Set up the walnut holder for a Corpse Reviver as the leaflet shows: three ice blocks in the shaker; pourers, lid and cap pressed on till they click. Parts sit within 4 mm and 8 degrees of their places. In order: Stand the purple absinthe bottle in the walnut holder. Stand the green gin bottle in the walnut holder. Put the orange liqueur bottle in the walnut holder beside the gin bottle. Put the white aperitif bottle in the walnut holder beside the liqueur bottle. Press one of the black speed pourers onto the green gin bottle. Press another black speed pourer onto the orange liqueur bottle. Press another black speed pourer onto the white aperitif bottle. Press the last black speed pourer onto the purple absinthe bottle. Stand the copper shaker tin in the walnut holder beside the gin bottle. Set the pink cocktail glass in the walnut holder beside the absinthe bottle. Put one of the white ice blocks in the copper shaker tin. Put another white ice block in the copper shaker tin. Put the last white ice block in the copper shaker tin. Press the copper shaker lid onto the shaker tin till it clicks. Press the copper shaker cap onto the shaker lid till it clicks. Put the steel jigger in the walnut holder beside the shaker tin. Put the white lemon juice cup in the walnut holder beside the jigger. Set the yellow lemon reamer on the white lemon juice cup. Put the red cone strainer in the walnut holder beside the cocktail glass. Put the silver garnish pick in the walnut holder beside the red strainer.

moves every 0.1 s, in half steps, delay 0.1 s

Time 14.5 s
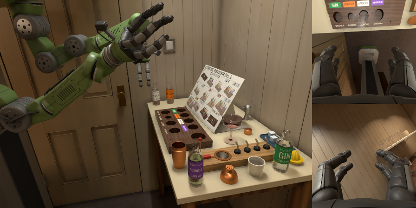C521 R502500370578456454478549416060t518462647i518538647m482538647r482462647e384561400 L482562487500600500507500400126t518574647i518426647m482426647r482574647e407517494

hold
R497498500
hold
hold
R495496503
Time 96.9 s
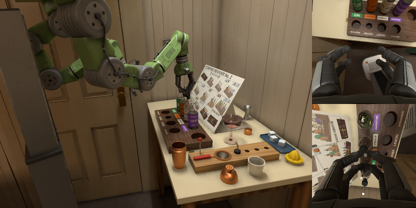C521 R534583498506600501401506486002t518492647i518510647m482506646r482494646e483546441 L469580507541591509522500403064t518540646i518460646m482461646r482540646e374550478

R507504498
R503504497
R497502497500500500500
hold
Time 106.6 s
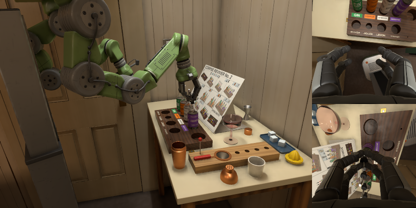C521 R536583470520598503403520486000t519494646i518507646m482509647r482491647e471552421 L469580506541591509522500403064t518540646i518460646m482461646r482540646e374550478

R513504500497500526500
R513504500497500523500
R508504499499500514500
R501504498
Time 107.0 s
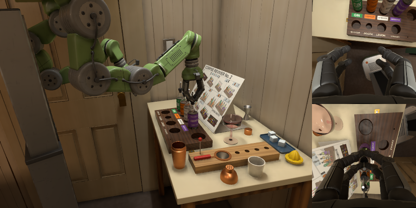C521 R539584471501600500401501486000t519494646i518507646m482509647r482491647e480544425 L469580506541591509522500403064t518540646i518460646m482461646r482540646e374550478

hold
hold
hold
hold
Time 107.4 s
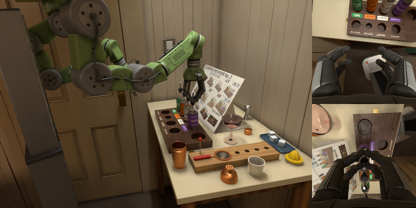C521 R539584470500600501401500486000t519494646i518507646m482509647r482491647e480544425 L469580506541591510522500403064t518540646i518460646m482461646r482540646e374550478

hold
hold
hold
hold
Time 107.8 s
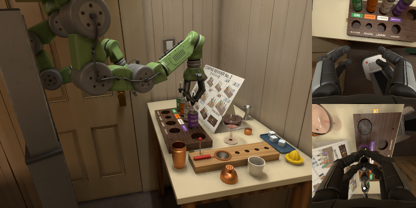C521 R539585471500600501401500486000t519494646i518507646m482509647r482491647e480544425 L469580506541591509522500403064t518540646i518460646m482461646r482540646e374550478

R498504499
R498512499
R498514499
R498514499
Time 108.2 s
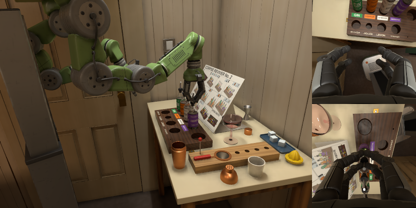C521 R539586471500600501401500486000t519494646i518507646m482509647r482491647e480545425 L469580506541591509522500403064t518540646i518460646m482461646r482540646e374550478

R497520497
R498524496
R498530496
R498536496
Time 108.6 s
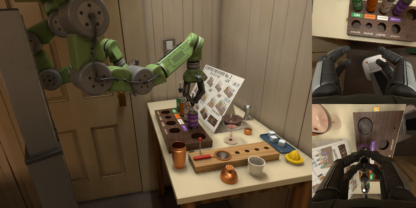C521 R539586471501600502401501486000t519494646i518507646m482509646r482491646e480546425 L468580506541591510522500403064t518540646i518460646m482461646r482540646e374550478

hold
hold
R501522496
R501512496m500493499
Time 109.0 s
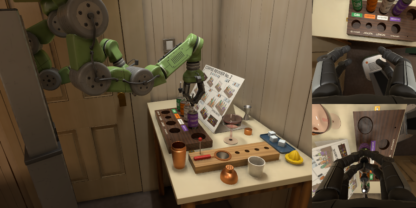C521 R538587471501600503401502486000t519494646i518507646m482509646r482491646e480547425 L468580506541591510522500403064t518540646i518460646m482461646r482540646e374550478

R501502496t500498499i500501499m500498499r500502499
R498494496496502502500t500491500i500508500m500506500r500494500
Rt500486500i500513500m500511500r500488500
R497496497498502499500t500488501i500513501m500511500r500488500
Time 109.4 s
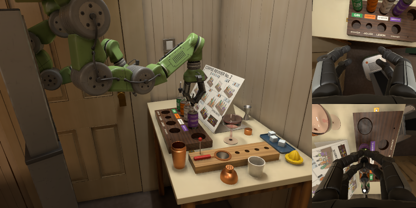C521 R539586471500600501401500487005t519489646i518510646m482512646r482489646e480545425 L469580507541591509522500403064t518540646i518460646m482461646r482540646e374550478

hold
R496494499500502500500r500496500
R497484500503500500500m500501500
R499470502505496497500t500497500i500503500m500503500r500497500
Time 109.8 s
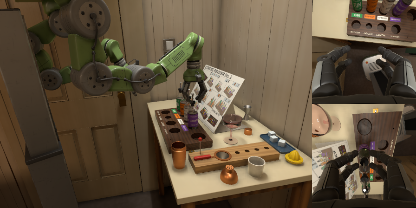C521 R538585471500600501401500488025t519480647i518521647m482521646r482479646e480544425 L469580506541591510522500403064t518540646i518460646m482461646r482540646e374550478

R502448504t500491500i500508500m500508500r500492500
R508430512501502498500t500486500i500514500m500513500r500487500
R526420529502512501500t500483500i500517500m500517500r500483500
R543420542503522503500t500482500i500519500m500519500r500481500
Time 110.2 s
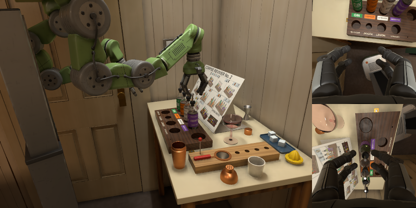C521 R540575472502600503401502487039t519472647i518527647m482527646r482473646e481539426 L469580506541591509522500403064t518540646i518460646m482461646r482540646e374550478

R564424536504530501500t500482500i500519500m500519500r500481500
R580430521503536500500t500483500i500518500m500518500r500482500 L501500496e503508503
R595440510501538498500e570416525 L508504481e506520512
R603446503500538500500e577416526 L517508460500504500500e511522524
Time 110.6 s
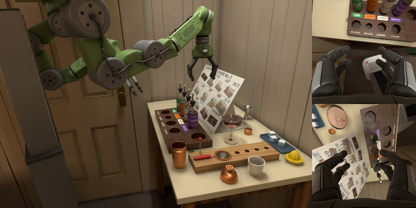C521 R555558480501600504401501511088t519447647i518551647m482551647r482449647e497518435 L469580506541591510522500403064t518540646i518460646m482461646r482540646e375552479

R607448499500536500500e585428525 L530514431500510503500
R608452497500536500500 L541522407499518507500
R599458495498530499500 L548522400498524509500
R586462492500524497500 L549522398498528509500
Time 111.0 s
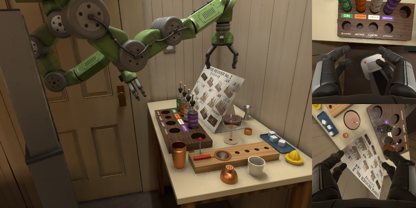C521 R578547481500600503407499537095t519444647i518555647m482555647r482444647e515501440 L476584490538592506513501401064t518540646i518460646m482461646r482540646e382555487

R569470491500516497500 L550524394498530509500
R550476492e539456506 L552526388497532510500
R526486493501502496500 L553524383497534510500
R508496496 L553524383500534510500
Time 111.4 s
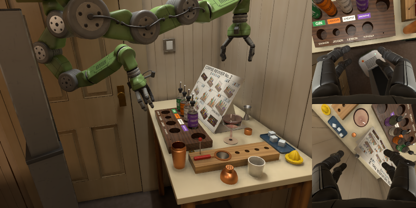C521 R590542480500600502411499545095t519444647i518555647m482555647r482444647e523490441 L486589470532595499494501400064t518540646i518460646m482461646r482540646e395556487

L555528385500534510500
L556526386500534510500
L556526386501534508500
L556526383501534508500
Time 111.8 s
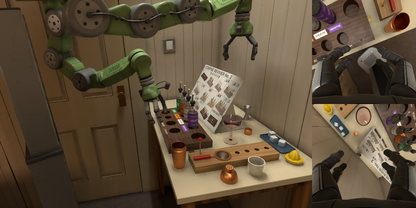C521 R592542479501600502411500545095t519444647i518555647m482555647r482444647e524490441 L500596442522597493467501406064t518540646i518460646m482461646r482540646e420554476

R494498498 L554524389501530508500
L549522395501524506500
L539518416500516503500
L528512440500508500500
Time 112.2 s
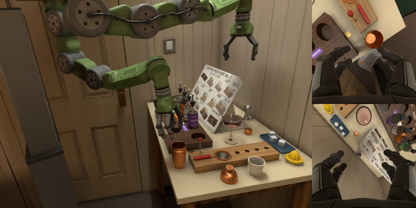C521 R592542479502600502411500545095t519444647i518555647m482555647r482444647e524490441 L510601422515599492451500413064t518540646i518460646m482461646r482540646e434550466

L515504469498504499500
hold
L499498502
hold
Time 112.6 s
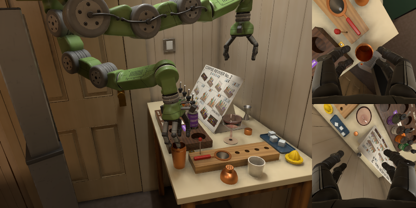C521 R592542479501600502411500545095t519444647i518555647m482555647r482444647e523490441 L514603413514599492447500415064t518540646i518460646m482461646r482540646e440547460

L499498502498500499500
hold
L497504500
L494518501
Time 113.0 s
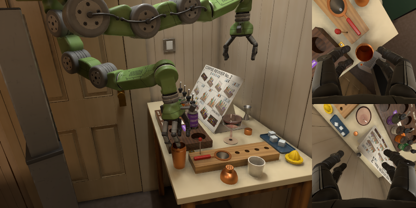C521 R592542479501600502411500545095t519444647i518555647m482555647r482444647e524490441 L514603413514599491447500415064t518540646i518460646m482461646r482540646e440547460

L492530501498500499500
L493540502
L496542502t500496500i500504500m500504500r500496500
L496534502t500491500i500510500m500505500r500490500
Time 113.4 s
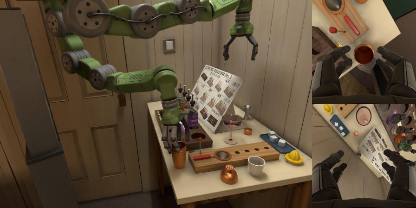C521 R592542479501600502411500545095t519444647i518555647m482555647r482444647e524490441 L513608413515598490447499415064t518540646i518460646m482461646r482540646e439549461

L497520500t500488500i500512500m500508500r500488500
L497508500t500499500i500501500m500502500r500499500
Lt500495499i500507499m500510499r500493499
Lt500490498i500515497m500517497r500485497
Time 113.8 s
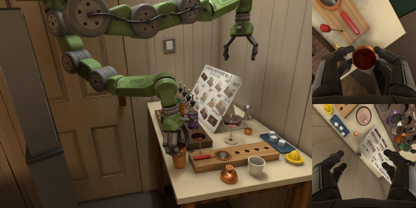C521 R592542479501600502411500545095t519444647i518555647m482555647r482444647e524490441 L513614413515598490447499415046t518530646i518469646m482467646r482531646e439551461

Lt500484496i500522494m500523494r500478494
Li500519495m500520495
L497494500r500481495
L497476503
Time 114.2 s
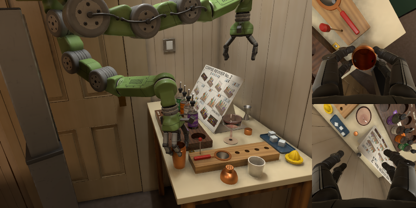C521 R592542479501600502411500545095t519444647i518555647m482555647r482444647e524490441 L513614413515598490447499415041t518528646i518472646m482472646r482529646e439551461

L496456512501498498500
L493440538500492500500
L487438567499486502500
L484444593497478500500
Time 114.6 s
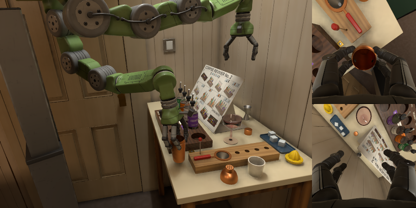C521 R592542479501600502411500545095t519444647i518555647m482555647r482444647e524490441 L513604418515598490451499413040t518528646i518472646m482472646r482529646e436550465

L482456611497470500500
L483466620497466503500
L484476621497464503500
L488486624497464503500
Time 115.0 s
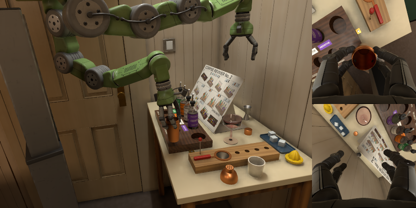C521 R592542479501600502411500545095t519444647i518555647m482555647r482444647e524490441 L510596439517598491467497406040t518528646i518472646m482472646r482529646e429551474

L489492625497462503500
L491498626497462503500
L492502625497462500500
L492504625497462500500
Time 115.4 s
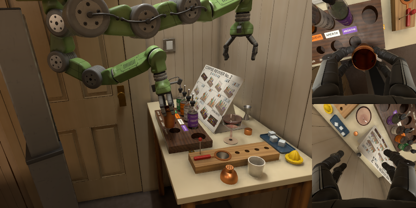C521 R592542479501600502411500545095t519444647i518555647m482555647r482444647e524490441 L508595468517598492497492400040t518528646i518472646m482472646r482529646e422553484

L492506625497460500500
L493506626497460500500
L493506626497462500500
L493508623498464499500
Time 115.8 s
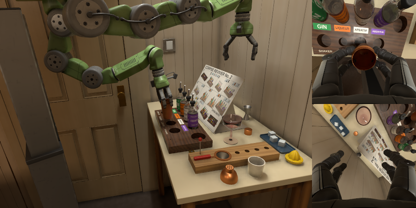C521 R592542479502600502411500545095t519444647i518555647m482555647r482444647e524490441 L507596495520598494526489404040t518528646i518472646m482472646r482529646e420554490

L491514619498468499500
L492520615498476499500
L492524599500484500500
L495520573
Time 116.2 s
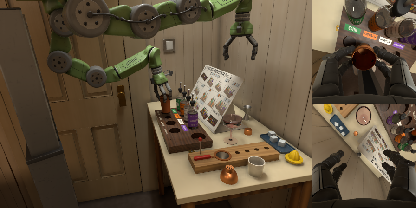C521 R592542479502600502411500545095t519444647i518555647m482555647r482444647e524491441 L505600520521598496545487412040t518528646i518472646m482472646r482529646e422555496

L495514545
L496506520
L496500505501498498500
hold
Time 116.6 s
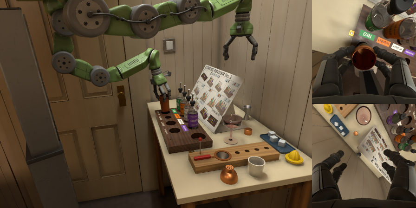C521 R592542480502600502411500545095t519444647i518555647m482555647r482444647e524491441 L505602529521598496546487412040t518528646i518472646m482472646r482529646e423555498

hold
hold
L501506498
L503512500500502500500
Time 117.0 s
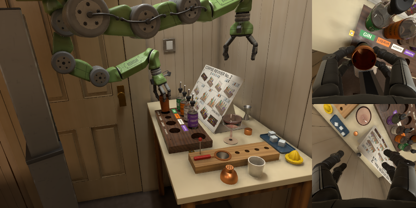C521 R592542479502600502411500545095t519444647i518555647m482555647r482444647e524490441 L505602528521598497547487413040t518528646i518472646m482472646r482529646e423556497

L501512498
L497510500
L495504503
L495500506
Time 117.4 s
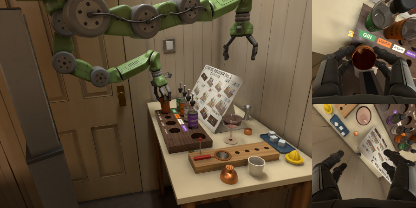C521 R592542479502600502411500545095t519444647i518555647m482555647r482444647e524490441 L505605529521598497546487412040t518528646i518472646m482472646r482529646e423556498

L496498502505500504500
L500500497509500505500
L503500490513500506500
L504502488513500506500
